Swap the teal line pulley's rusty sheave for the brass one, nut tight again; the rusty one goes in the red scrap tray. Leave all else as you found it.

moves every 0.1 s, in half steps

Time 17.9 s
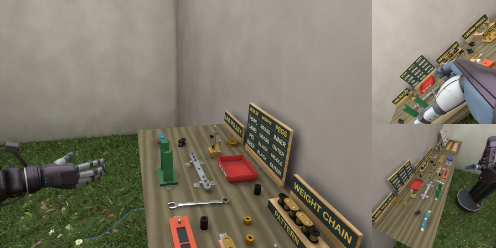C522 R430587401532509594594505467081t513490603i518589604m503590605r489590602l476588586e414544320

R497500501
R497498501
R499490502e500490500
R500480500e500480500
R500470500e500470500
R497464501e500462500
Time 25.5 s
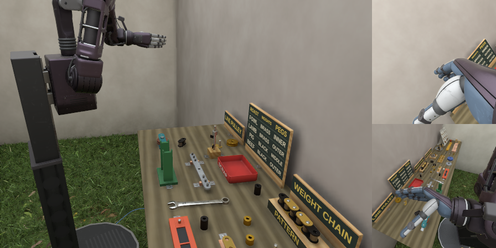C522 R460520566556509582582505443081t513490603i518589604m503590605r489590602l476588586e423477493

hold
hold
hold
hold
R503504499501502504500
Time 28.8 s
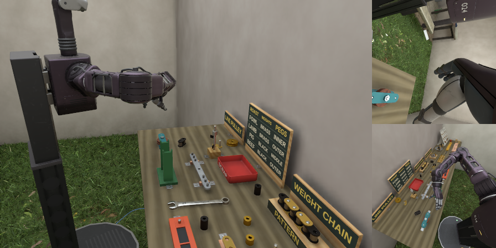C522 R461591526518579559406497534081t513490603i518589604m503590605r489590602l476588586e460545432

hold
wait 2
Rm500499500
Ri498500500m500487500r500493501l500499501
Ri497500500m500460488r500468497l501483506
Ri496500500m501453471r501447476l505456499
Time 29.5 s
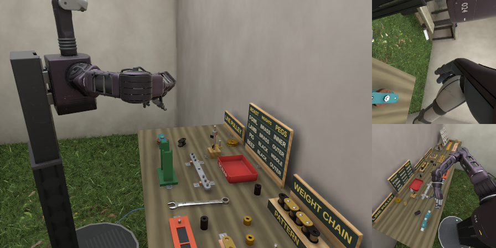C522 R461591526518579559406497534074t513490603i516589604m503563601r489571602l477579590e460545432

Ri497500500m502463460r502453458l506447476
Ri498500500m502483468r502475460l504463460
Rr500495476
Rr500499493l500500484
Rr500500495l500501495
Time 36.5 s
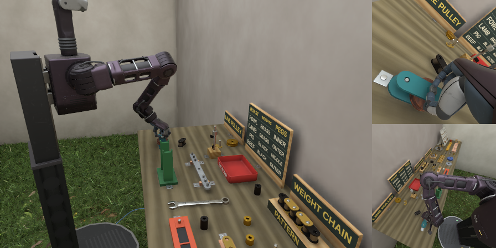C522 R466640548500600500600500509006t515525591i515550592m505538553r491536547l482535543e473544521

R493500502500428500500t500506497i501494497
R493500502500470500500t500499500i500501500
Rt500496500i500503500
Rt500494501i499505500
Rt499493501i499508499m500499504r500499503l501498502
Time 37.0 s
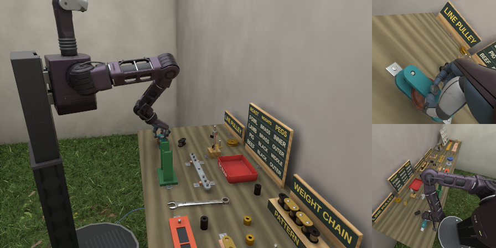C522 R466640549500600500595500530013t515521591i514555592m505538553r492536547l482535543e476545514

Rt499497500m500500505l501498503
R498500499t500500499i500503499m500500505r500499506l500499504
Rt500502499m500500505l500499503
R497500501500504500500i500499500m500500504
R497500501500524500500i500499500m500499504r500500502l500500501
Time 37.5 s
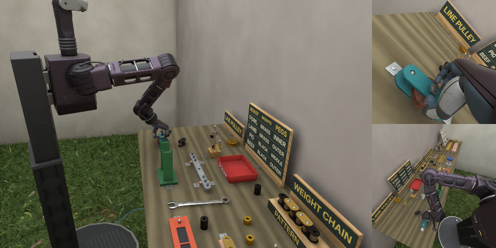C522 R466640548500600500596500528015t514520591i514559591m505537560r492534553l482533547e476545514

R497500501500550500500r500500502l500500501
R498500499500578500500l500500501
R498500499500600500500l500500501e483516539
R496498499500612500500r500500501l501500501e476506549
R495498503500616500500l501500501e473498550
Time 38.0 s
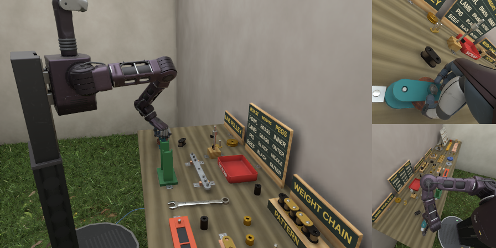C522 R466640548500600501590500456014t514521591i514558591m505536562r492534555l482533549e473549521

R495498503498616499500l501500501e480504538
R496500501498616499500l500500501e486508525
R496500499500614500500e491508514
R496500499500616500500e499512502
R497498501500614500500e507514492
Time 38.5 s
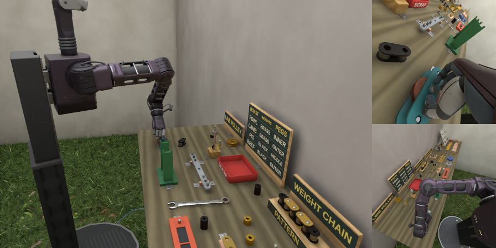C522 R465640548501600500514500401014t514521591i514558591m505536562r492534555l482533550e470550526

R496498501499614502500
R496502501501614503500
R497498501500614500500e523518453
R498500499500614500500
R497500501500614500500
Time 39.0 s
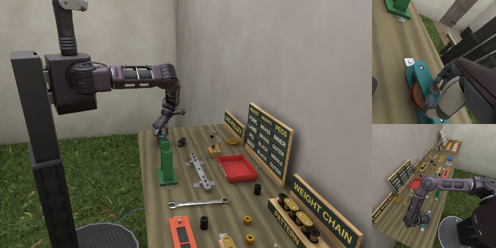C522 R465641549500600500427500432014t514521591i514558591m505536562r492534555l482533550e474555518

R499500502502616501500e528504431
R500498500500614500500e527504421
R500498500500614500500e526518397
R498498499500614500500
R498500499502614501500
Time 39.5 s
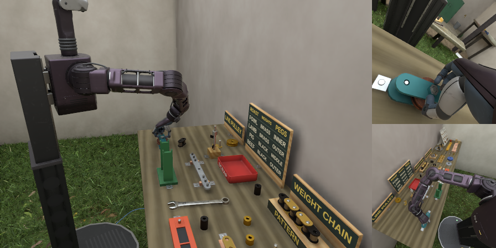C522 R466641549500600500402500522014t514521591i514558591m505536562r492534555l482533550e481558497

R498498499502610501500t500505500i500495500
R497498501500594500500e503486430
R497498501500574500500
R497498501500534500500i500495500
R497498501502498501500t500498499i500499499
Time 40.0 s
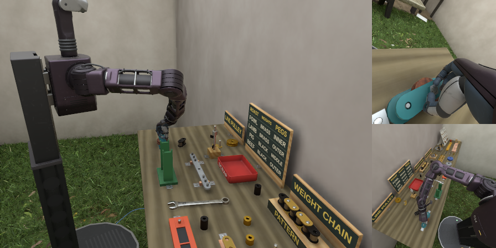C522 R466640549500600500431500573007t514525591i515553592m505536562r492534555l482533550e482554483

R497500501500460500500t500501498i501496498m500500499r500500499l500500499
R497500501500434500500t500506497i501493496m500500497r500500497l501500498
R497500501500408500500t501509496i502491495
R496500501500392500500t501508497m500500497l501500498
R496500501501384498500t501510496i502490495m500500497r500500498l501500498
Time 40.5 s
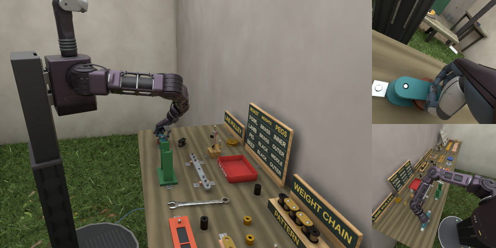C522 R466640549500600500401500515006t514525590i515551590m505536559r492534553l483533548e481560492

R496500499500380500500r500500498e482502595
R496500499498380499500i501490496m500500497r500500498l500500498
R496500499498380499500r500500498l500500498e472480602
R496500499501382498500e471472591
R496500499501382498500m500500498r500500498l500501498e468462582
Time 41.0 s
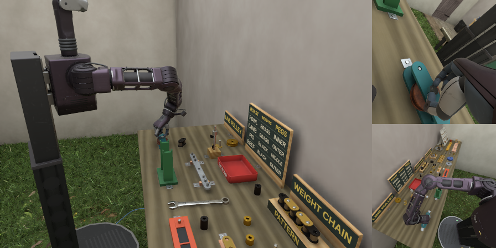C522 R465640549500600501433500426006t514525590i515551591m505536555r492534550l482533545e476557515

R496500499501380498500
R498500499498380499500e472468556
R498500499498380499500m500501499r500501499l500501499
R499500497501382498500
R499500497501380498500
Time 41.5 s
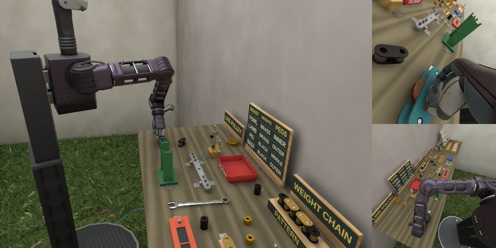C522 R466640548500600500526500404006t514525590i515551591m505537553r492535548l482534543e470550527

R499500497500380500500e483464522
R499500497500382500500m500501499r499501499l500501500e491468508
R500500500500382500500
R501500498500384500500e510484480
R498502499499382502500e534506446
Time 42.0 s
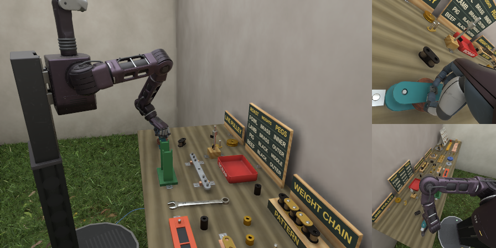C522 R466640548500600500595500470007t514525590i515551591m505538552r491536547l482535543e468542528

R498502499499382502500e550522415
R500500500502390501500t501508497i501493497e545518411
R498500499503430499500t500503499i500497499
Rt500499500i500501500
R498502499500506500500t499496500i499503500
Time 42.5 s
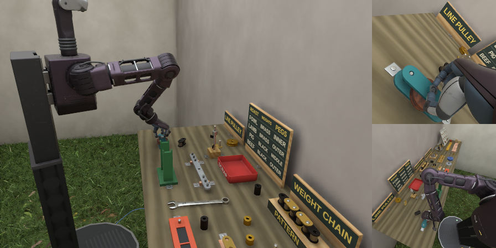C522 R466640548500600500595500530008t515525590i515552592m505538552r491536547l482535543e476545514

R498500499500524500500t499494500i499505500
R498500499500548500500
R498500499500572500500t500498500i500504500m500499502r500500501l500500501
R496500501500596500500m500498506r500499504l500498504e483522539
R496500501500612500500m500498506r500499503l500499503e475510551
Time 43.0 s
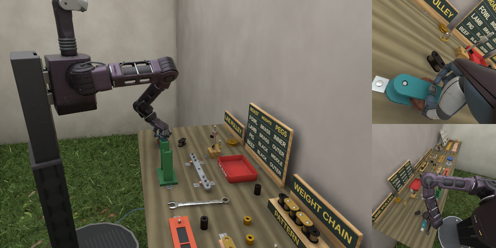C522 R466640548500600501597500476015t514520590i515558592m505537556r491535550l481534545e474549518

R495498503500620500500i500501500m500499506r500499505l501498505e473500552
R496498501500624500500m500500505r500499504e476500543
R496498501499624502500r500499504e486504525
R496500501499624502500r500500502e491510514
R496498501499622502500l500500501e502514501
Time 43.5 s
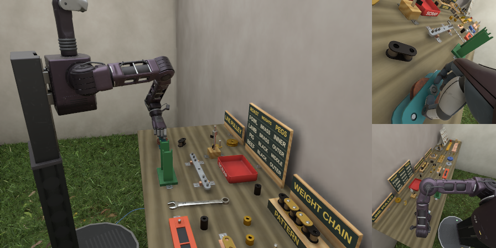C522 R466640548500600501529501404015t514520590i514558592m505536562r491534555l482533549e470549526

R496500501500622500500r500500501
R496498501500622500500e516522476
R496502499499622502500
R497498501499622502500
R497498501500620500500
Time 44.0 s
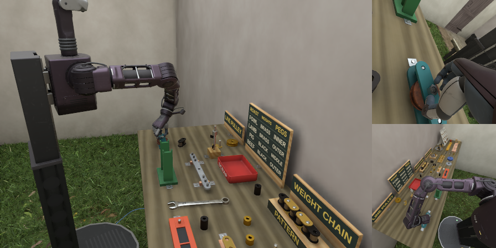C522 R465640549500600500433500426015t514520590i514558592m505536562r491534555l482533550e474554519

R497500501500624500500
R497500501500624500500
R500500500500622500500e528512400
R500498500500622500500e523512388
R500498500502622501500
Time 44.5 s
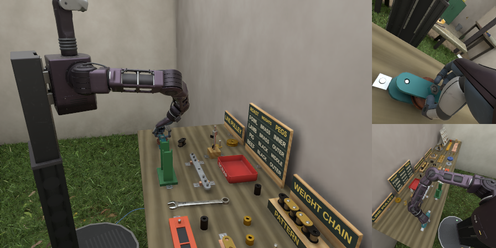C522 R466640549500600499402500520015t514520590i514558592m505536562r491534555l482533550e481557498

R497498501503618499500t500505500i500495500
R496498501503600499500e504484428
R496498501502576501500i500495500
R496498499502542501500i501495500
R497498501
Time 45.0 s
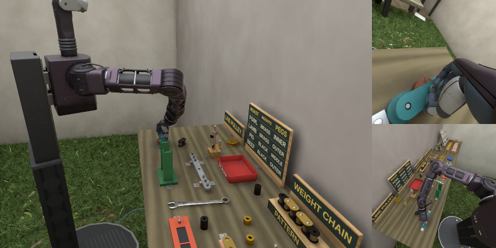C522 R466640549500600501434500575007t514525590i515553592m505536562r491534555l482533550e482554483

R497500501500502500500t500502500i500499500
Rt500498500i500499499
Rt501503498i501495497m500500499r500500499
R497500501498488499500t501507497i502491496m500500497r500500497l501500498
R497500501498466499500t501510496i502489494
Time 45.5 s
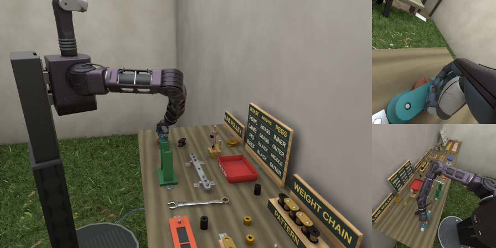C522 R466640549500600500431500572006t515525590i516551591m505536560r491534554l482533549e482554483

R497500501498434499500m500500497
R496500499500404500500t501510496i502489494m500500497r500500498l501500498
R496500501500386500500r500500498
R496500499500378500500m500500497r500500498l500500498
R496500499500378500500r500500498l500500498
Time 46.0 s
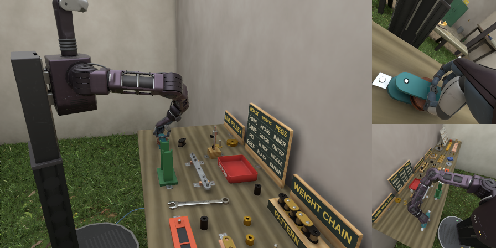C522 R465640549500600500400500496005t514526590i518551592m505536556r492534551l482533546e481560497

R496500499500378500500e477496598
R496500499500378500500m500500498r500500498l500501498e470474606
R497500497498376499500
R497500497498378499500e466464581
R499500497500378500500t502510496m500501499r500501499l500501499
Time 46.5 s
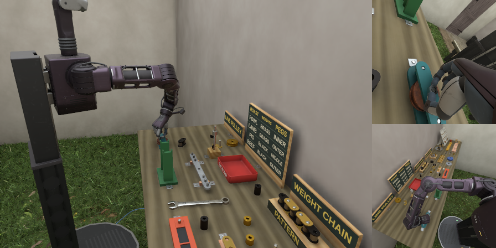C522 R465640549500600500452500412005t514526590i518551592m505536554r492534549l482534544e474555519

R499500497500378500500e470462554
R499500497500378500500
R501500498500378500500
R501500498500378500500r500501499
R501500498500380500500
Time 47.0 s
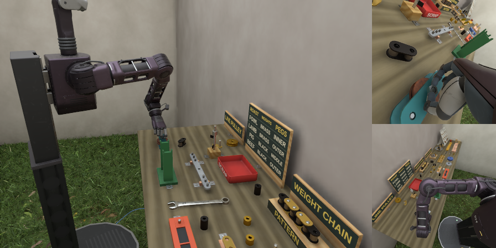C522 R465640548500600500550500414006t514526590i518550591m505537553r492535548l482535543e468547528

R500500500500378500500
R500500500499378502500e503478490
R500500500499378502500e522494463
R500502500499380502500e544518428
R499500502502380501500e549516411
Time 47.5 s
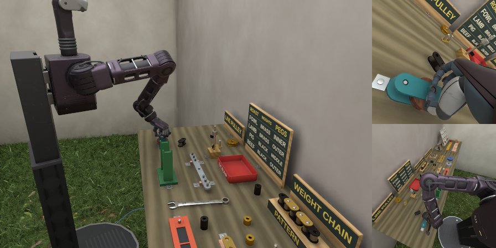C522 R466640548499600499600501498006t515526590i518551591m505537553r492535547l482535543e471543523

R497500501503406499500t501505498i499494497e536516426
R497500501503448499500t500499500i500499500
R497500501500492500500t500498500i501502500
R497500501500516500500t499495502i501504500
R497500501500536500500t499494501i500507499m500500502r500500501l500500501
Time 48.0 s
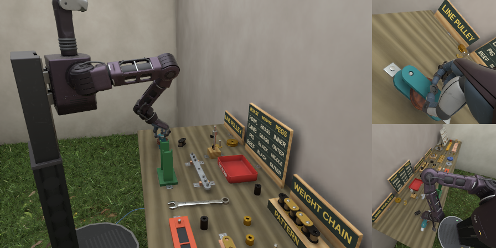C522 R466640548500600500597500524011t515523591i518554592m505537553r492535547l482535543e476545514

R498500499501560498500t499497500i498507499m500500505r500500503l500499503
R498500499500584500500i498504500r500499503e488524530
R497500501500606500500i498501500m500500505r500499506l501499505e478514548
R497500501500618500500i498499501m500500504r500499504e472500556
R496498501499622497500i498499500m500499504r500499504l501499503e475502547
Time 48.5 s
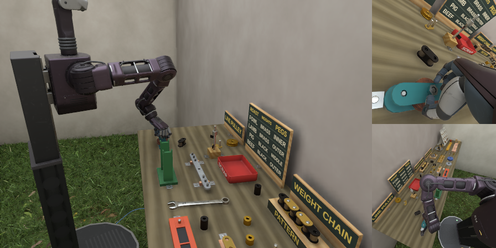C522 R466640548500600500585500448015t514521590i515559592m505537560r492534554l482533549e472548522

R494498500498622499500r500500502l500500501e481504532
R496498501500622500500l500500501e490510518
R496498501500622500500l500500501e495510509
R496500501500622500500e503518497
R496502501499620502500
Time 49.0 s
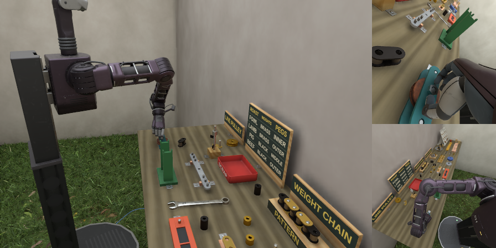C522 R465640548501600500499500400014t514521590i514558591m505536562r492534555l482533550e470550526

R497498501500622500500
R498498499500624500500e524520457
R497500501500624500500
R497500501500622500500
R497500501500622500500
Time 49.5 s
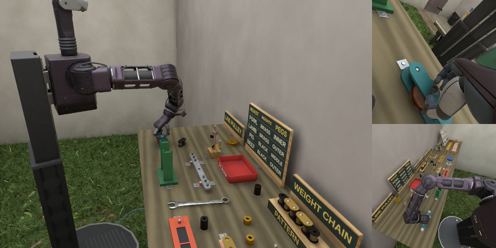C522 R465640549500600499414500450014t514521590i514558591m505536562r492534555l482533550e476555515

R497498501500622500500e531516403
R498498499502622501500e528520385
R498498499503624499500
R500500500501622498500
R497498501500610500500t501505500i501495500
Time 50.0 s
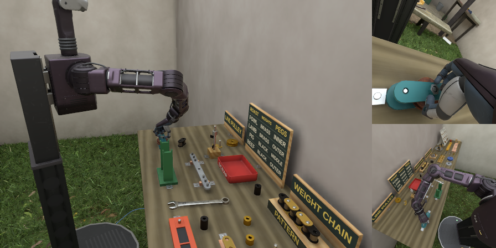C522 R466640549500600499412501548014t514521590i514558591m505536562r492534555l482533550e481556491

R497498501502588501500e502490435
R497498501502554501500
R497500501500518500500t500502500i500495500
R496500501500478500500t500498500i499500500
R496500501500446500500t500501498i501496498l500500499
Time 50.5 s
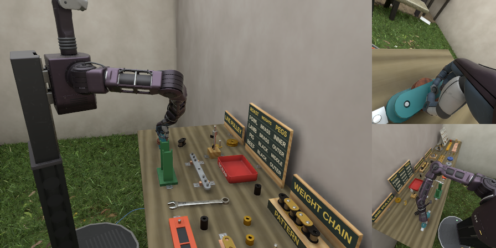C522 R466640549500600500425500566008t515524591i515553592m505536562r492534555l482533550e482555484

R496500501500420500500t500506497i501493496m500500498r500500497l500500498
R497500501500398500500t501511496i502489495m500500497
R497498501500386500500t501509497l501500498
R496498501500382500500t501510496m500500497r500500498l501500498
R496498501500382500500i502489495m500500497r500500498e482500597
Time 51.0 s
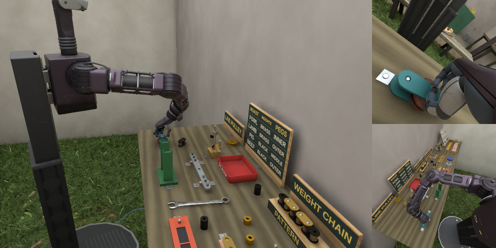C522 R465640549500600500401500486006t515525590i515551591m506536558r492534552l483533547e480561499

R496500499500380500500r500500498l500500498e476484602
R496500499499380497500m500500497r500500498l500500498e471470598
R496498499499380497500e467464590
R496500499500380500500i502490495m500500497r500500498l500500498e466460580
R498500499500380500500
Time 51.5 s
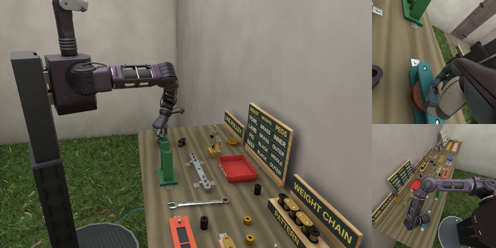C522 R465640548499600500459500409006t515525590i515551591m506536554r492534549l482533545e473554520

R498500499500380500500
R498500499499382497500m500501499r499501499l500501499
R498498499501382498500
R498498499500380500500
R498500499500380500500
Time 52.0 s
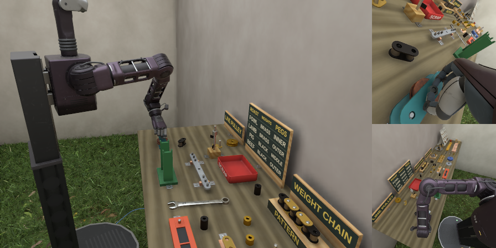C522 R466640548500600500553500415006t515525590i515551592m506537553r491535548l482534543e468547528

R498500499500380500500m500501500r500501499l500501499
R498500499500380500500e502474492
R499500497499382502500e525496460
R498500499499384502500e546512427
R498500499502382501500e549516411
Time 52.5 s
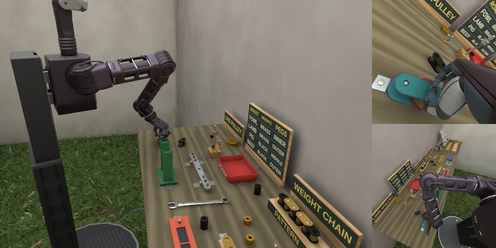C522 R466640548500600499600500498007t515525590i515551592m506538553r491535547l482535543e471543523

R498500499502406501500t500505498i501495498e536510426
Rt500501500i500499500
Rt500498500i500502500
R496500499t499495500i499504500
Rt499493501i499507499m500499502r500500501l500500501
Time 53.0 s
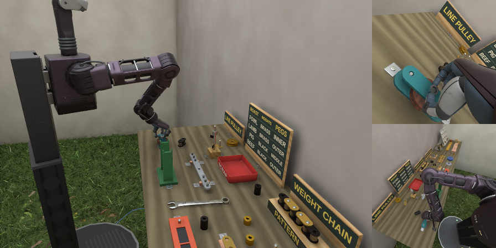C522 R466640548500600500596500529011t515522590i515554592m506538553r491535547l482535543e476544514

Rt499496500i499507499m500499505r500498503l500498504
Rt500499500i500504500r500499505l500499503
R497498501500504500500i500501500m500500505l501499505
R497498501501524498500t500501500m500500505r500500502
R497500501501548498500r500500502l501499503
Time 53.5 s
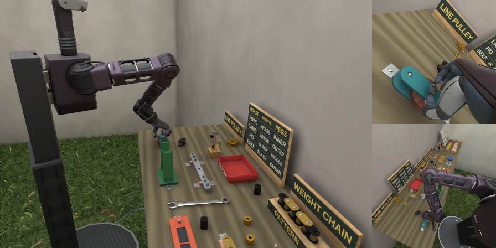C522 R466640548500600500598500520015t514520591i514559591m506537560r492534552l482533548e476545514

R498500499500580500500l500499502
R497500501500600500500m500500501r500500502l500500501e483516541
R496500501500612500500r500500502l500500501e475502553
R495498503498616499500e473496552
R494498500498618499500e480502536
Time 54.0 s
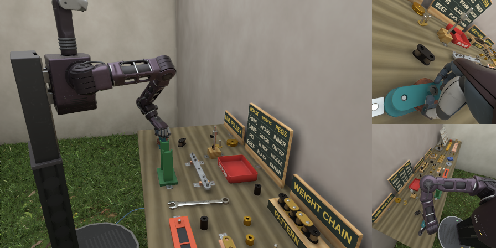C522 R466640548500600500579500438015t514520591i514558591m505537562r492534555l482533550e472548523

R494500500500616500500r500500501e486504523
R496500499500614500500e491508516
R497498501500614500500
R496498501500616500500
R496500501500614500500e513518479
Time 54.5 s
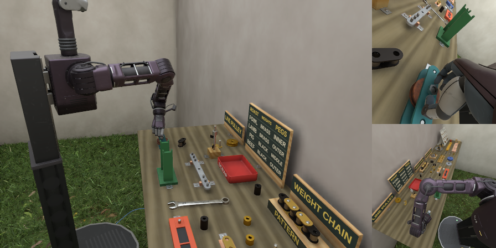C522 R465640548501600500494500400015t514520591i514558591m505537562r492534555l482533550e471551525

R497500501500614500500
R497500501500614500500
R497500501501614503500
R497498501502616501500
R497498501502616501500
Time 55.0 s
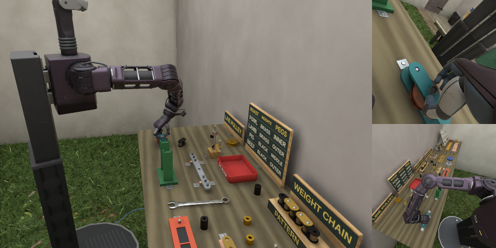C522 R465640549500600500414500449015t514520591i514558591m505537562r492534555l482533550e476555514

R498498499500614500500
R498498499500614500500e526516399
R499498502500614500500
R498500499500616500500
R498498499502612501500t500505500i500495501
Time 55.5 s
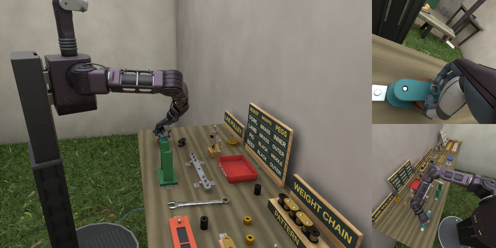C522 R466640549500600499409501542015t514520591i514558591m505537562r492534555l482533550e481556492

R497498501502596501500e503484432
R497498501502572501500e500494448
R497500501500534500500i501495500
R497500501500498500500t500501500
R497498501501460498500t500502500
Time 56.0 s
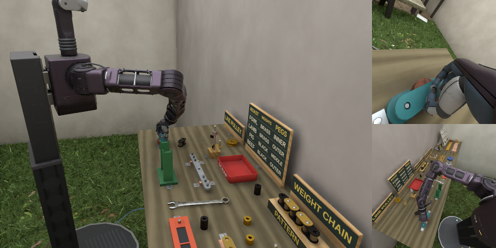C522 R466640549500600500429500571007t514525591i515552593m506537562r492534555l482533550e482555483

R497500501500434500500t500501498i500496497
R497500501500408500500t500505496i501492495m500500498r500500498l500500498
R496500501498390499500t501509495i502489493m500500497l501500498
R496498501500382500500r500500497
R496498501500380500500t501510496i502489495m500500497l501501498e484502598
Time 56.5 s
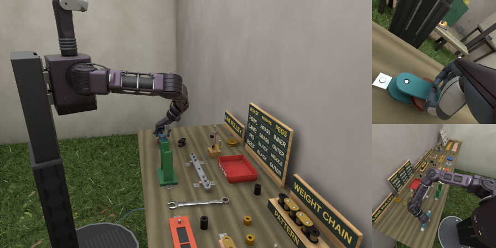C522 R465640549500600500400500496006t515525590i515551591m506537559r492534553l483533548e481560496

R496498499500382500500r500500498
R496498499499380497500m500500497r500500498l500500498e472470600
R496498499499382497500r500500498l500500498e470466595
R496498499499380497500e466458586
R498498499498380499500m500500498r500500498l500500498e469464570
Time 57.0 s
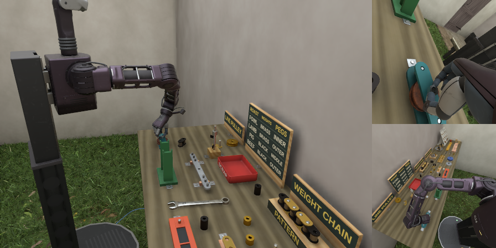C522 R465640549500600501449500414006t515525590i515551592m506537556r492534550l482533545e474555518

R498498499498380499500
R498498499498380499500
R499498497500382500500m500501498r500501498l500501499
R499498497500380500500e481462526
R498498499500382500500
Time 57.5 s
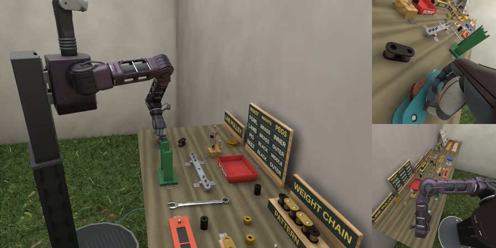C522 R466640548500600500544500410007t515525590i515551592m506538553r492535548l482534544e469547528

R498498499500380500500
R498498499500382500500
R498498499500382500500e510482480
R498500499500382500500e537506443
R498500499499382502500e554526410
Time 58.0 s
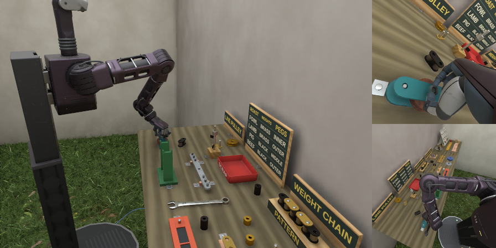C522 R466640548500600499599500489007t515525590i515551592m506538553r492535548l482534543e470542525

R498498499502390501500t501508497i502492496r500501499l500501499e548516408
R498498499502428501500t500503499i500497499r500501500l500501500
R498498499500472500500t500499500i500501500r500499500l500500501
R496500499500508500500t499496500i499503500r500499500l500499501
R496500499500526500500t499494500i499505500l500499500
